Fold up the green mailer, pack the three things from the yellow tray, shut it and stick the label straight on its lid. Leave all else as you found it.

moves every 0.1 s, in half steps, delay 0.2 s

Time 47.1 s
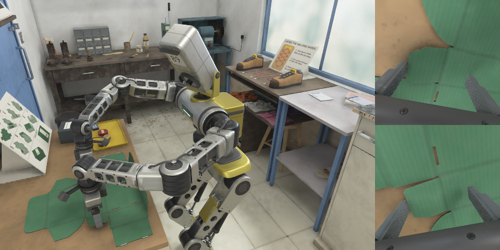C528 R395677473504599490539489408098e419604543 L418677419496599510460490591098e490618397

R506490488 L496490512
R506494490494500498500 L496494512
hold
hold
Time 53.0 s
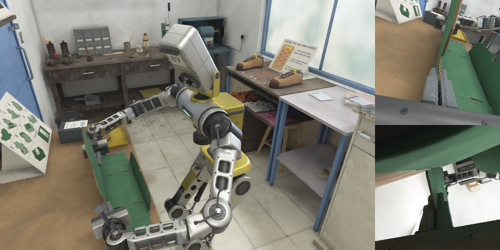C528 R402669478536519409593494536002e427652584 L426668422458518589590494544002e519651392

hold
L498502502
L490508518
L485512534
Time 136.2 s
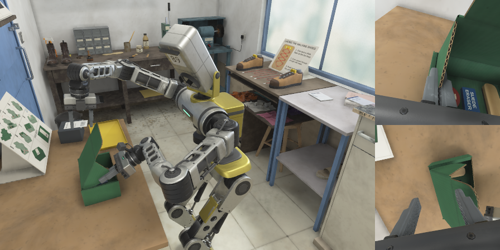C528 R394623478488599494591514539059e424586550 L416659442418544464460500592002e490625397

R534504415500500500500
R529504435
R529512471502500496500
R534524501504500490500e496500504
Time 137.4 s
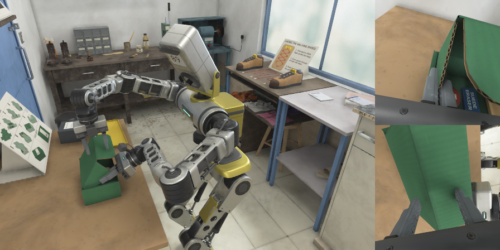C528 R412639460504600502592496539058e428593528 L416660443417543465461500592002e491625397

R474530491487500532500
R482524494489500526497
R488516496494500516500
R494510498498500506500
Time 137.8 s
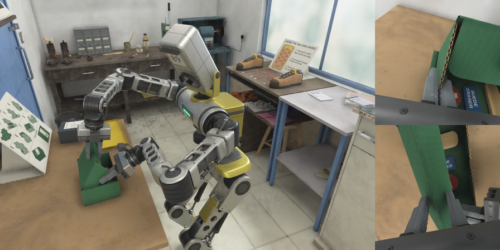C528 R408644458481598491590521539028e425592534 L416660442418544464460500591002e490625397

hold
hold
L498496500500498502515
L498496500500496502513
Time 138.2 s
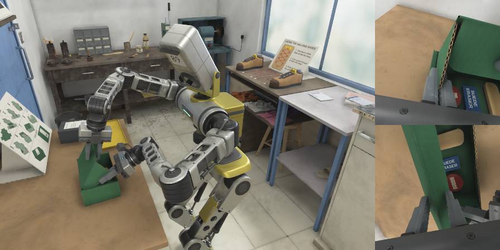C528 R407645457477597490589526539028e425592535 L416660442418545464459500591002e490625397

L510490504
L526490509
L544486511502498496500
L558490505504498492500
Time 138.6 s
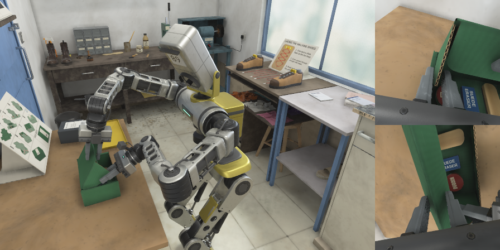C528 R407645457477597489589526538028e425592535 L417658443419544462458500591015e490625398

L562512479508496482500
R498506502 L557536455511498472496e565494461
R500508502498500506500 L541538449511508470500e583488456
R502514504496498512500 L523524458507522474500e589480460
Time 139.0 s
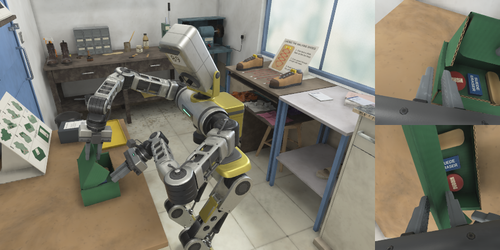C528 R407645457476597489589526538028e425592535 L429659441424553463456500590015e494624395

R504520506492498520500 L497504472502540480500
R508524506489498528503 L476488484498556486500
R512530508487498532500 L466480491498564488500
R514534510487498530503 L468478489498564488497
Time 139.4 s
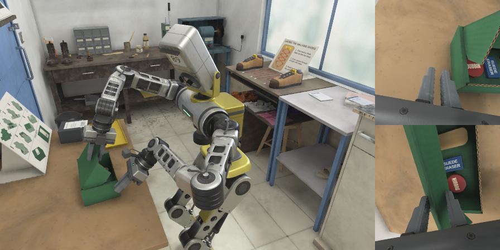C528 R408647458466593485585537538028e425590538 L432662433429567480477503597011e512621386

R516536510489500528500e504488502 L468476489496564490500
R516538510490500524507e506492494 L470476489496566490500
R516532508496500508500 L472478489496566488500
R514526508504500490515 L472478489498566488500
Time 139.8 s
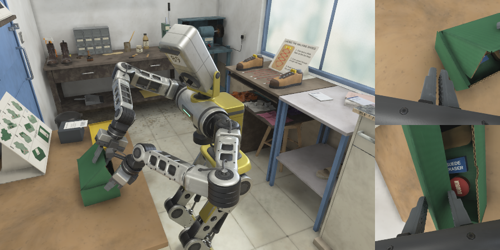C528 R412653460446581476574559534042e425588540 L425657431433573512523506597006e522616384

R516520510511500474500 L474478491498566490500
R516516514517500464517 L476480488496566490494
R520516516519500460500 L478480488496564490500
R522518516519500458504 L482482490498558490500
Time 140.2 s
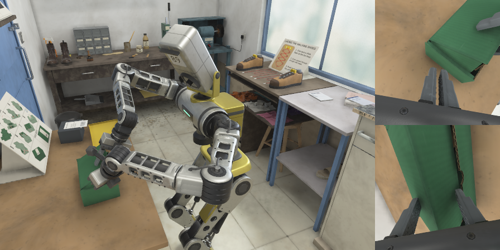C528 R415658462454586479579550536073e425589540 L420653428451578538566504575006e516615385

R520524514519500460500 L486486492498544494500
R516528510517500464500 L490490492498530496500
R510530506512500476500
R504526502506500488500 L498498498
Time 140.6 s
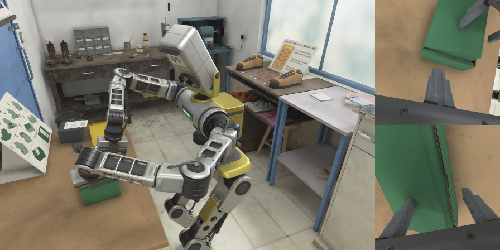C528 R419662464480598491589522541080e422594540 L416649426473581551589500546000e503614390

R502518502 L500498500500500500500
L500500500
hold
hold
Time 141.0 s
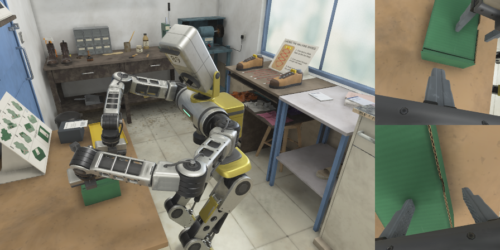C528 R420665465488599494590513541080e422598539 L416648426476582552591500542000e500614391

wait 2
R500488508502500496500
R498468520500502494496
R491448536492510490500
R483442554486520486494
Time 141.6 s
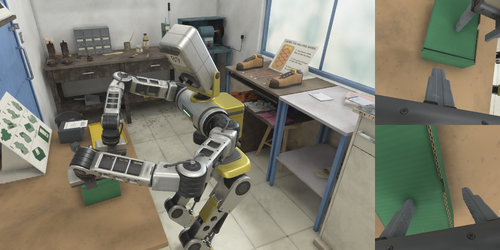C528 R420665465488599495590513541080e421598539 L416649426476582552591500542000e500614391

R473452569480534478500e488492610
R470468579473542471493
R466476583469546469500
R466478585469548467493
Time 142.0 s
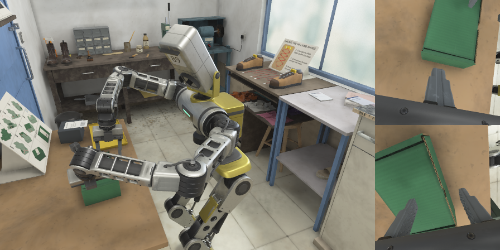C528 R417654476497599486596507527070e419595556 L416648426476582552591500542000e500614391

R466476583469548467500
R464476583469546469493
R462474585469546469500
R462474585469548467494
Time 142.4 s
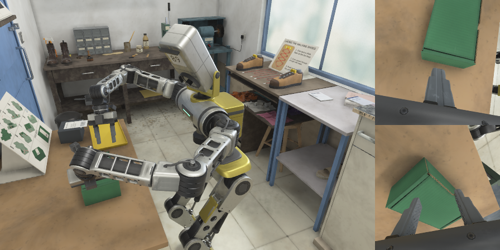C528 R409649494511592462599485493056e421602584 L416648426476582552591500542000e500614391

R462474583469548467500
R460476583469548469496
R458484585469546469500
R456496585467546469500
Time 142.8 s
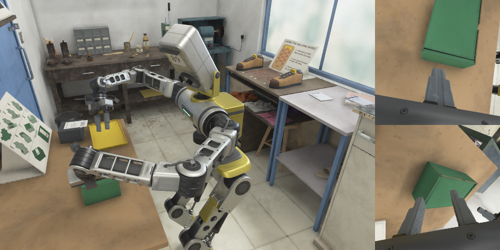C528 R401643512514577438584458467043e432610606 L416648426476582552591500542000e500614391

R456506587467548469500
R456514587469548469496
R454516587469546469500
R454516589469546469500
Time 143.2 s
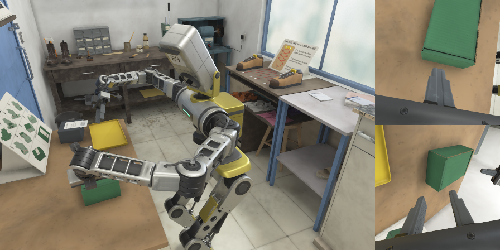C528 R392641530504557418557431455039e445617620 L416648426476582552591500542000e500614391

R454516591469548469500
R454516591469548469497
R452518591469546469500
R452520591469546469500e526506509
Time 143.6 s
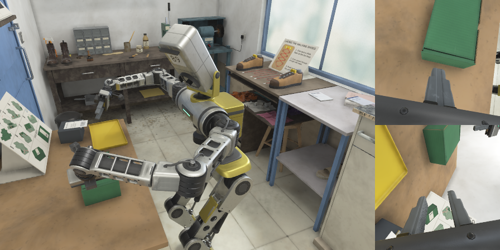C528 R382645549485538409522412459035e457619627 L416648426476582552591500542000e500614391

R454518589469546469500e522510510 Le500502498
R458516585471542471500
R465512565478532478500
R479512544486522486497
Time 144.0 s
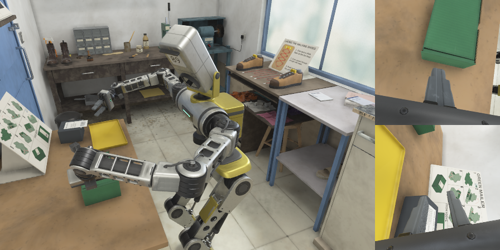C528 R372649569461524411489403479032e463621630 L416649426476582552591500542000e500614391

R488506522494512494497
hold
hold
hold
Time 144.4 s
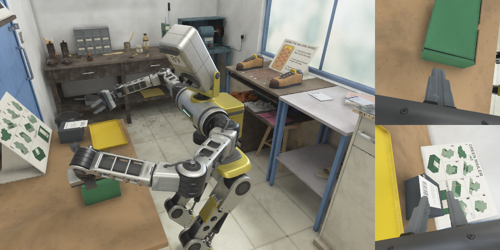C528 R367651579448519417475403493029e465621630 L416648426476582552591500542000e500614391

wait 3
R498506496
R496516490
R494530486500500498500
R490540480
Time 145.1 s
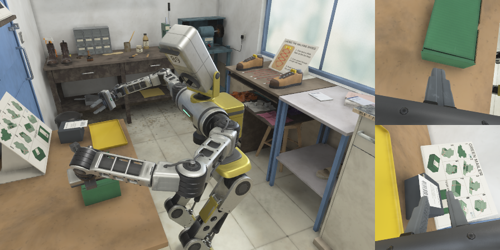C528 R366651579448519417476403493029e464621630 L416648426476582552591500542000e500614391

R485542474
R481540470500500500496
R477526462
R475514459500500500497
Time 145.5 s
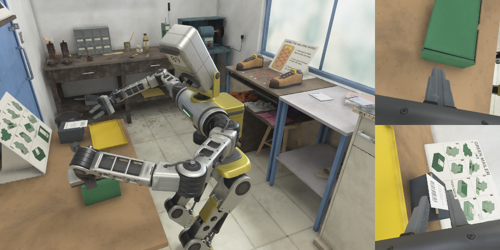C528 R364658574448519417475404493029e459621628 L416648426476582552591500542000e500614391

R479504466
R484500476
R492500488
hold
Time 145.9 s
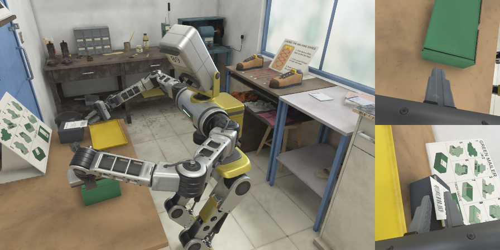C528 R360662567448519417475403493022e453622625 L416648426476582552591500542000e500614391

R500500500
R500500500500500500478
hold
hold
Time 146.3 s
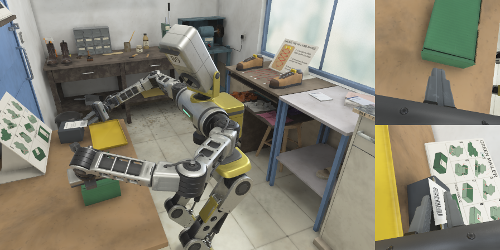C528 R358662565448519417475403493022e451622624 L416648426476582552591500542000e500614391

hold
hold
hold
R506486508
R512466518500500500500
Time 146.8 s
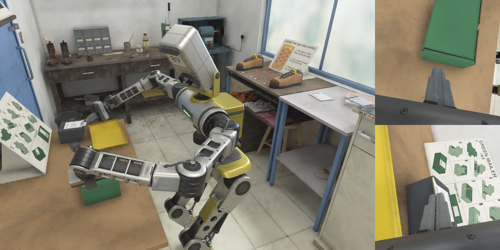C528 R358662565448519417475403494000e451622624 L416648426476582552591500542000e500614391

R525438535498500506500
R531426539498500510500
R540438511498500512500
R545456473496498510500
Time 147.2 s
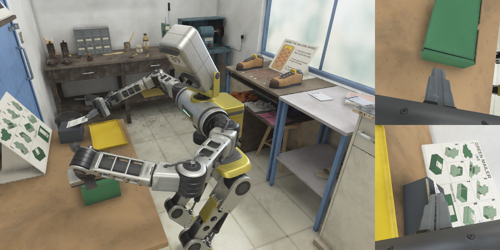C528 R361655569448518417477403494000e456621627 L416648426476582552591500542000e500614391

R549476433498496506500
R550492405498494502500e514508504 Le500500498
R552500389500494502500
R550500387500494502500
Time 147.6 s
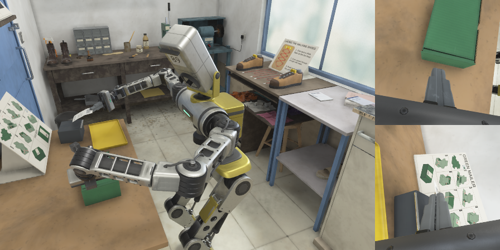C528 R370645565448513416483402495000e466621631 L416648426476582552591500542000e500614391

R552504389500494500500
R550500395498494500500
R538500419 L498500502
R525500443500498500500 L496500504
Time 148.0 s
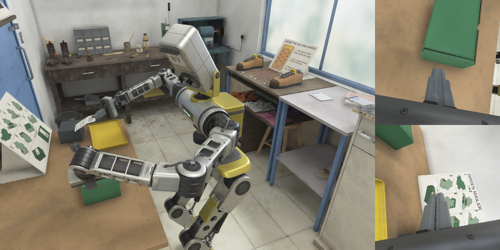C528 R381645541451512414484401495000e464621630 L416648426476582552591500542000e500614391

R519500458500498500500 L496500506
R519500458500496502500 L496500506
R519500458 L496502508
R519500460500498500500 L496502510
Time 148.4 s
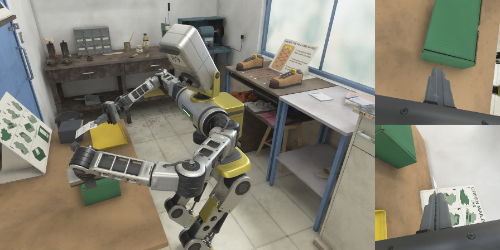C528 R388645527453512413485401495000e459621628 L415648426476582552591500542000e499614392

R517500462500498500500 L494502512
R517500462 L492500512
R517500462500498500500 L492500512
R517500464 L492500512e496494504
